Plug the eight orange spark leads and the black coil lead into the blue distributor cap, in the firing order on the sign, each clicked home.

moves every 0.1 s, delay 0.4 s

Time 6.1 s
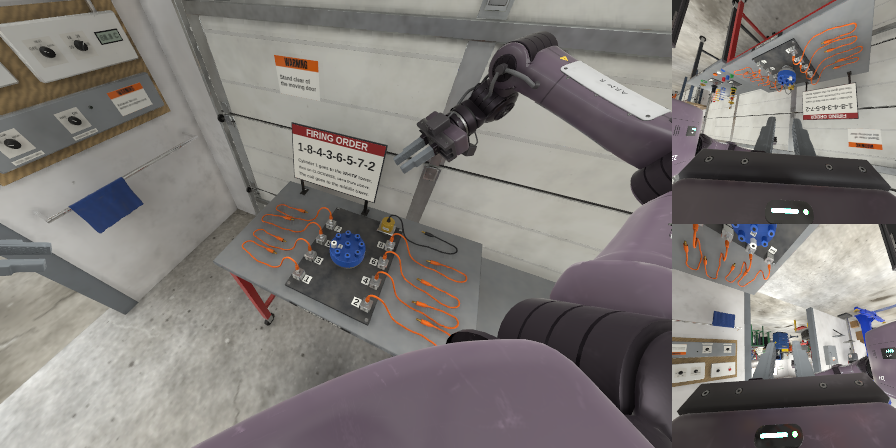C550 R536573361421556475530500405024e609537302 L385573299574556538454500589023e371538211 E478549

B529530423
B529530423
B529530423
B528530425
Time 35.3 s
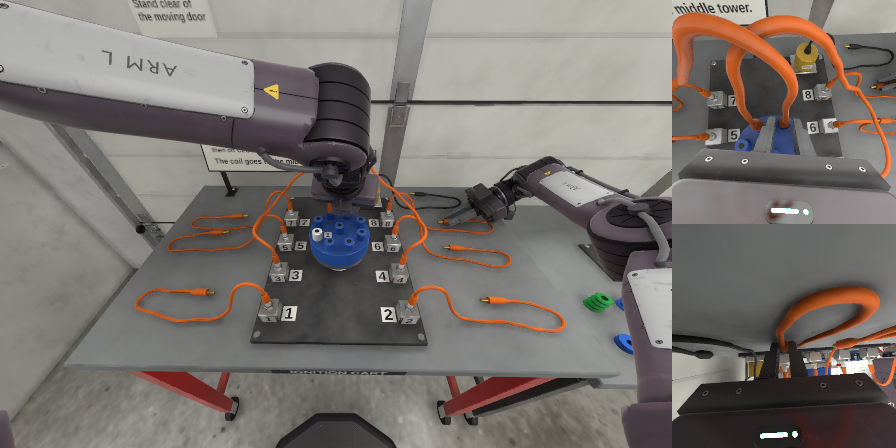C543 R580607373417555491511500401013e598547298 L506575349510583555598500483024e432497286 E500543

R486444478512498494500 L486474447e480487475
R482449476521495490500e522461459 L483475446499501498500e474490473
R478455474527491488500e523476458 L478472453496502491500
R475461473530487486500e523491460 L472468464493502483500
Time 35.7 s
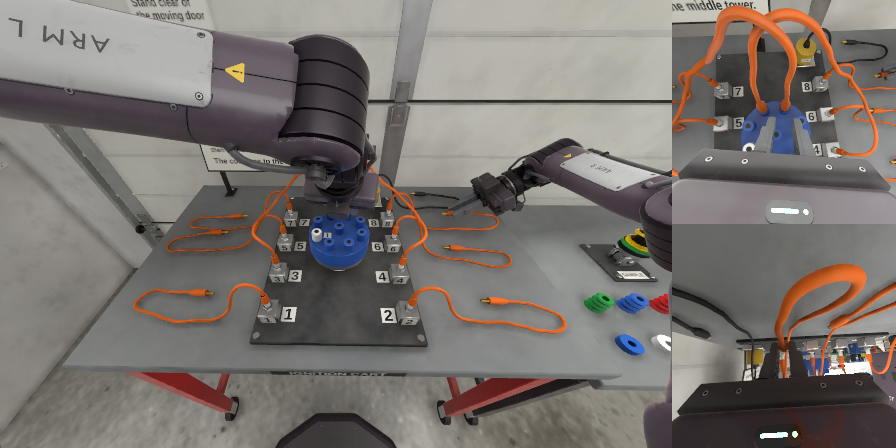C543 R579594369418557493510502401013e602538293 L504569338510583554598500482024e429494281 E500543

R472466472530484483500e522503465 L465471478489496476500
R471468470530483481500e517507472 L460476490485490471500
R470471470528483480500 L460483496482487471500
R468474469526482480500 L460490498480485472500
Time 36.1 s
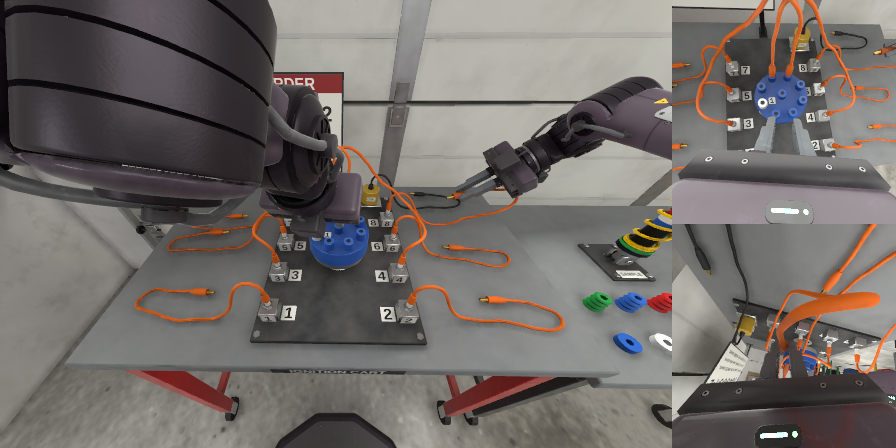C543 R569571358429570510526538411013e616521270 L494554316522583550597486481024e405494267 E500543

R466478469525481479500 L461496498478485474500
R465480469523481477500 L460500499476486475500
R463483469521481475500 L461504500474486477500
R461486470519481474500e481465499 L461508500473487478500
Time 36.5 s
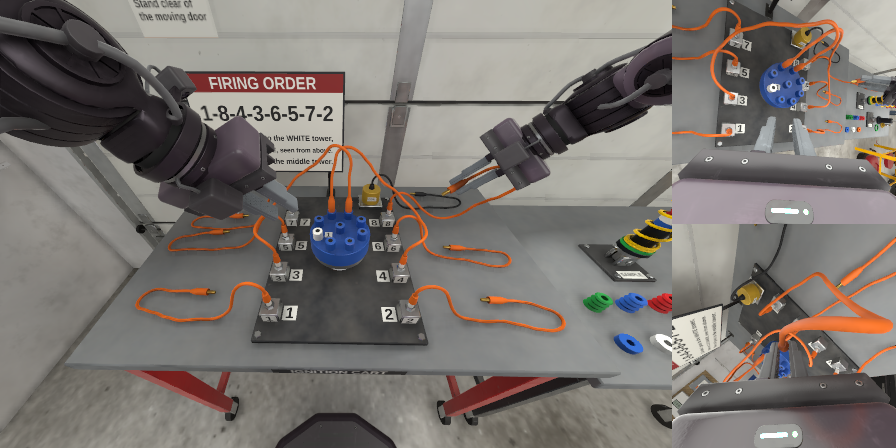C543 R559559347446580525556557440013e622523260 L480547313547579538585448503024e384512258 E500543

R459488471517480473500e472457500 L461511500472488480500
R458490471515480472500 L462514500470488483500
R454494471512483475500 L463518501469486487500
R450498472508487481500 L463522502469483491500
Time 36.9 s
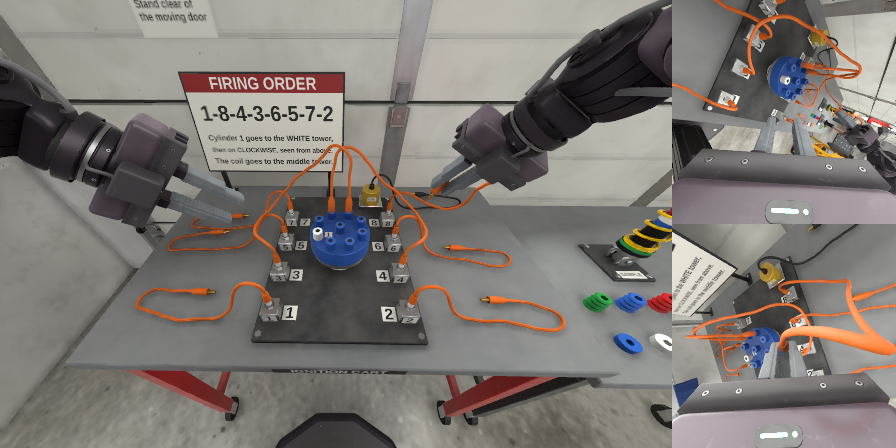C543 R541551332469585543590540485013e618511256 L460548313572566521552429548024e371540244 E500543

R447504474504492489500e448466507 L465526502470481494500
R446511477501497496500e449474509 L468531502470480497500
R451522487 L472538502472481498500
R457532500e455497534 L475546502475483498500
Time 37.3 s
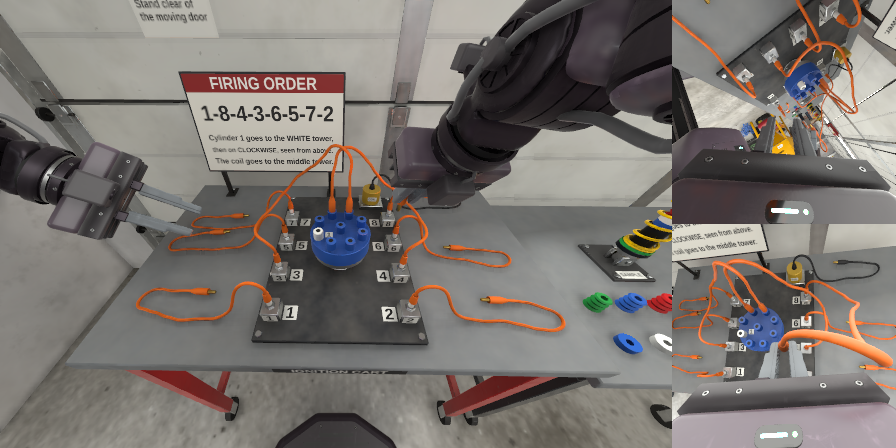C543 R520548319489583554599504514013e599491258 L443556314582556510522453585024e370548238 E500543

R471533521e465508540 L481551502484489499500
R484529542e477513535 L488551502493495500500
R492521553e483513528 L495540500
R494513554e484512523 L499526499
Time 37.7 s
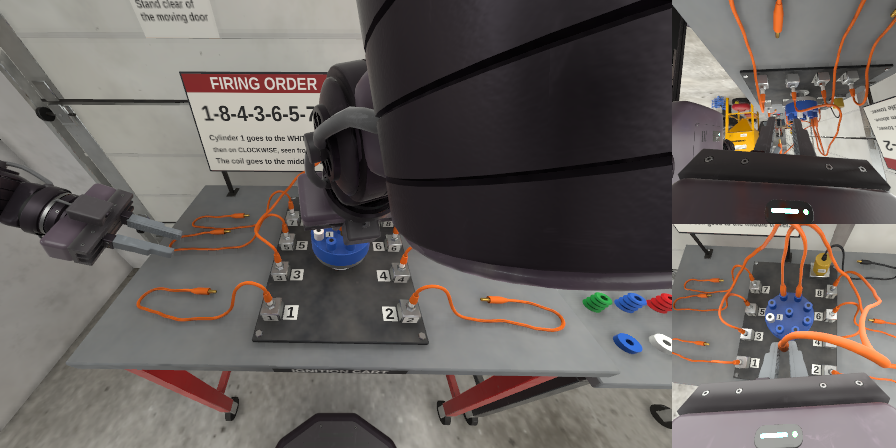C543 R500555313491583555599499517013e582484262 L431571315583555510496489599024e370551235 E500543

R496506542 L500512498
R498502528 L500503498
R500499515
R502499505501500500500
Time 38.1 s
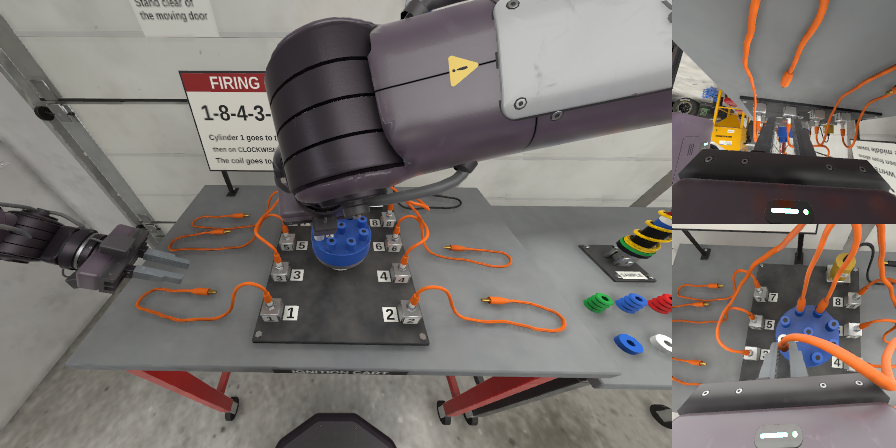C543 R492567331491584554599500517013e570488276 L426591315583555509489500599024e370553231 E500543

hold
hold
hold
hold
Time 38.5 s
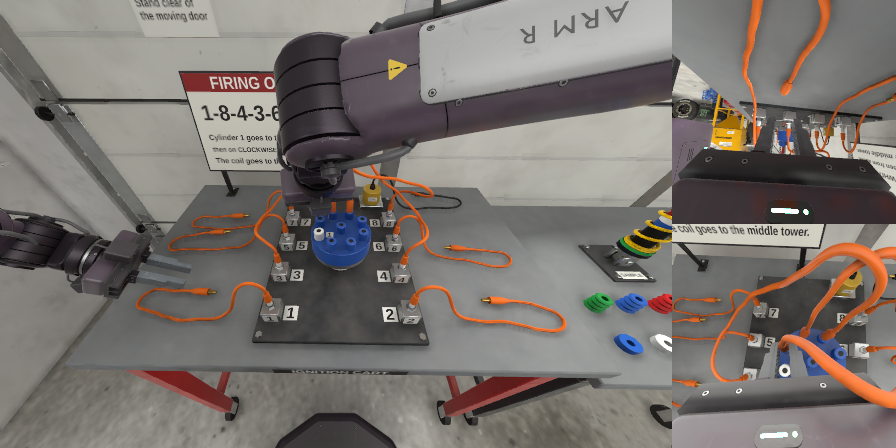C543 R490569342491583555599500517013e566491281 L426593315583556510489500599024e370554231 E500543

hold
R502499499 L502499499
R503499499 L503499500
R503499499
hold
R502500499
hold
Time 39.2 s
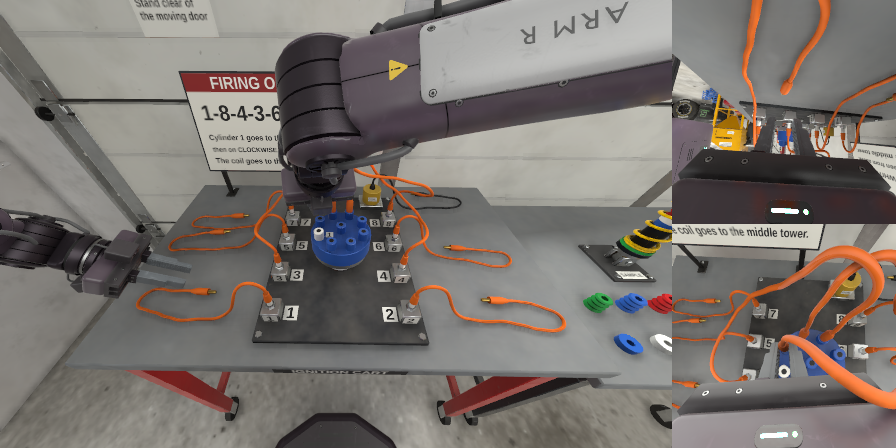C543 R491569343491583555599500517013e566491281 L426593315583556510489500599024e370554231 E500543

L501499499500500500504
R501501499 L502505499
R500503498 L503512499
R500505498 L503515499
R501505499 L503516499
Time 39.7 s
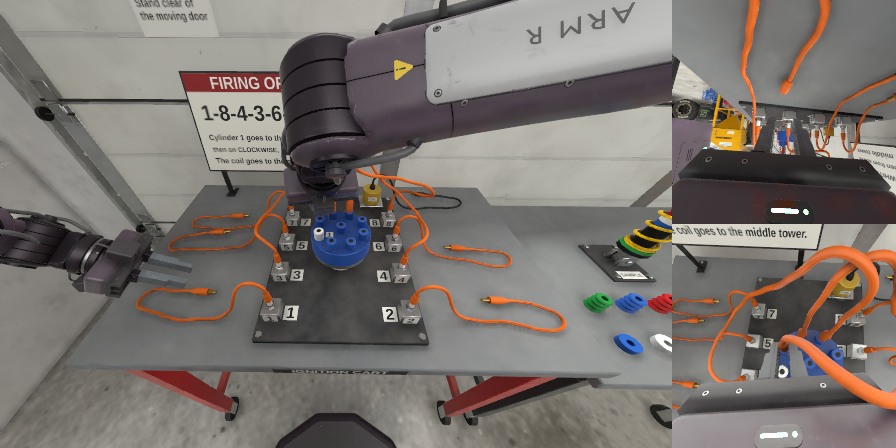C543 R492569343491583555599500517013e566491281 L426593315583556510489500599024e370554231 E500543

R502505499 L503517499
R501505499 L503516499
R501506499 L502515499
R501507499499500500500 L501514499
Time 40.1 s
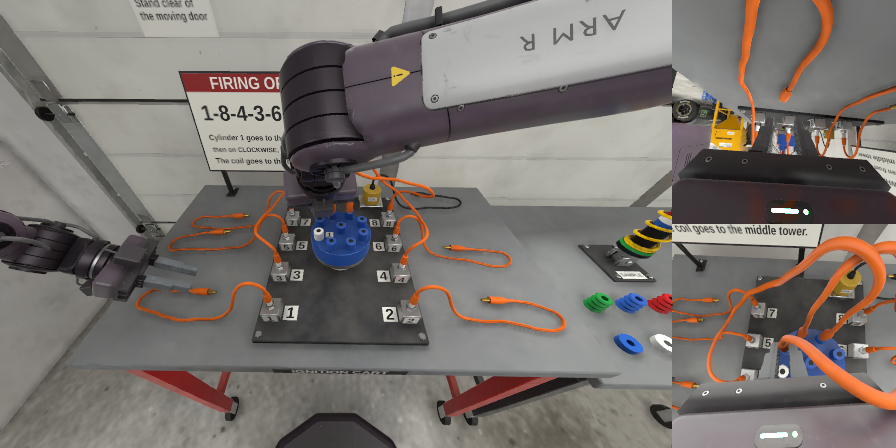C543 R491570342491583555599500517013e566492282 L427597315583556509489500599028e370554231 E500543

R501506499 L501509500
L501503500
hold
hold
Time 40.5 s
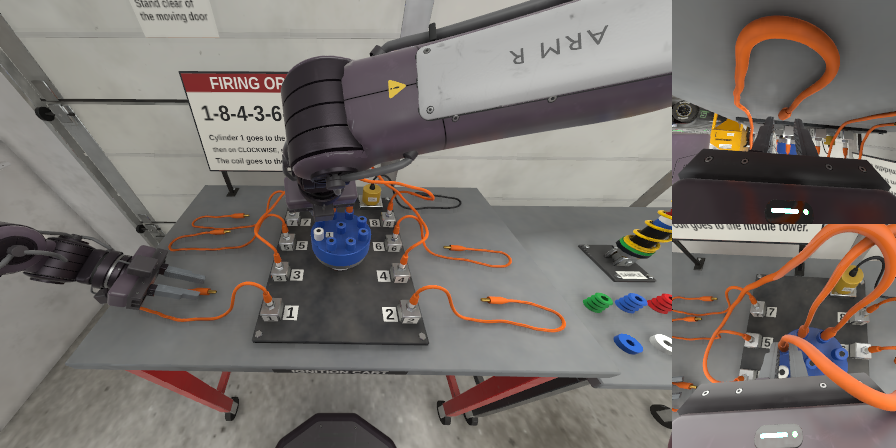C543 R491572343490583556599500517013e566493283 L428606315583556509489500599028e370553232 E500543

R501507499498500499500 L501501499500500501472
R501511499
R501515499497499499500
R501517499
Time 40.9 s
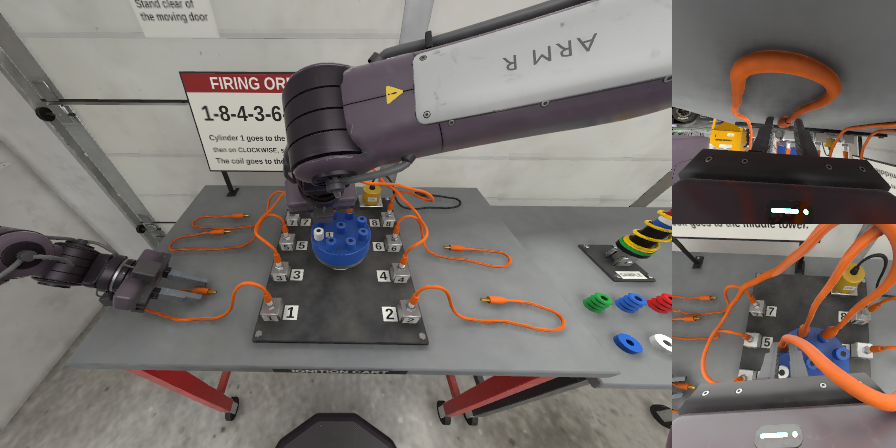C543 R491573343491583555599500517013e566493284 L428607316583555509489500599028e370553232 E500543

hold
hold
R501508499498500500500
R501503499499500500500
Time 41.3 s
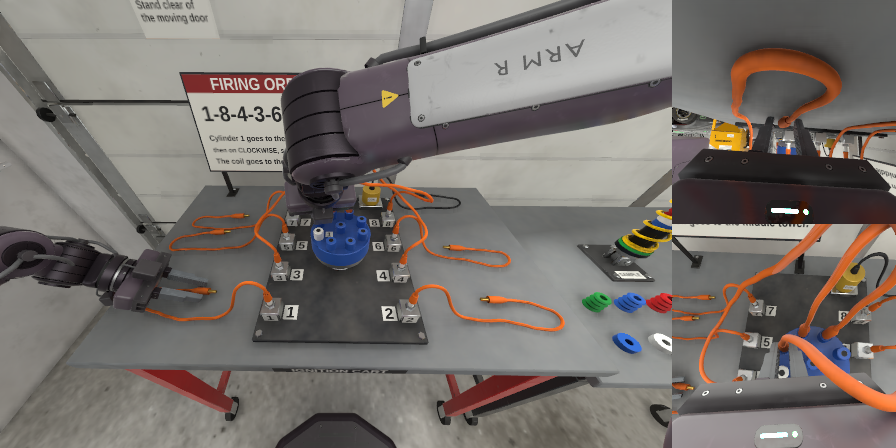C543 R491575343491583555599500517013e565493285 L428607316583556509489500599021e370553233 E500543

hold
R501502499
hold
hold
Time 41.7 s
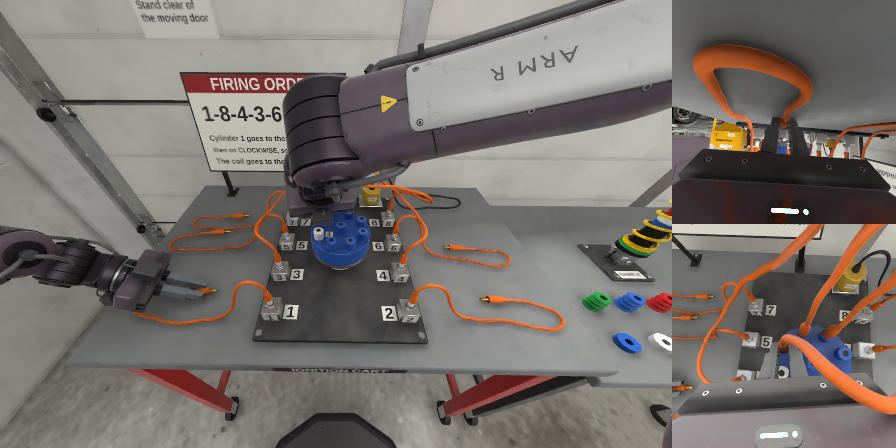C543 R491575343491583555599500517013e565494285 L428607316583555509489500599013e370553233 E500543

R501499499500500500500
hold
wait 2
R501500499500500500511
hold
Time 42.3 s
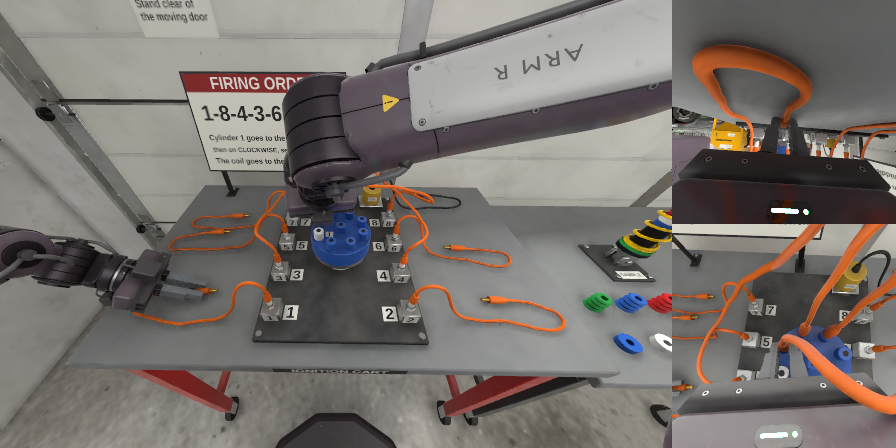C543 R491575343491583555599500517013e565494285 L428607315583555509489500599013e370553232 E500543

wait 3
R501499500
R501497497 L501496500
R503491489499500500500 L501486500
R506483478 L503470499501500500500
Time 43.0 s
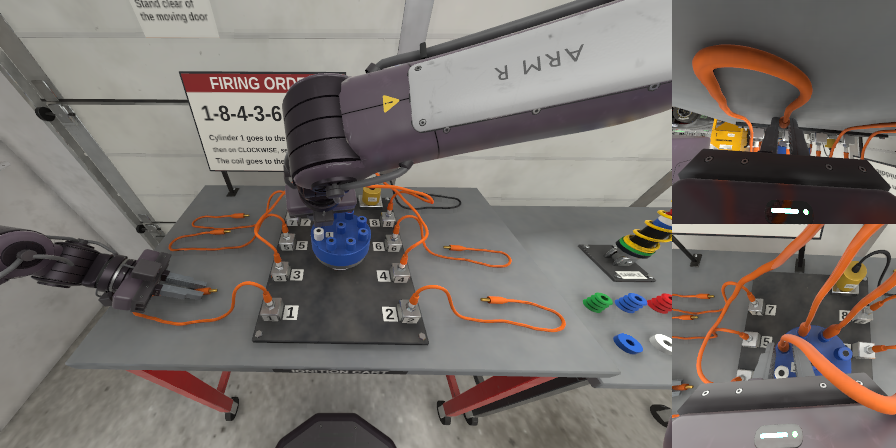C543 R491575343491583555599500517024e565494285 L428607315583556509489500599013e370553232 E500543

R508475464 L507454498504503500500
R511471455 L510447497511508501500
R514470452e520487473 L512450497521514502500
R520469457e525490471 L514457498527519503500
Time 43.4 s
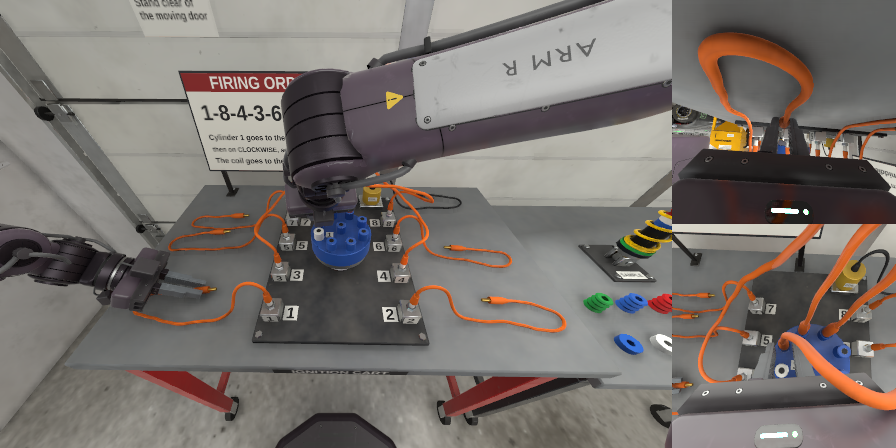C543 R492573339491583554599500517024e568492281 L428603315582556509489500599013e370553231 E500543

R530466470e534496472 L516462498530520503500
R541467486499502502500e543505475 L518465498530520505500
R549475499498505507500e552517480 L521468497531518508500
R552484508495510514500e556529486 L522470497531515512500
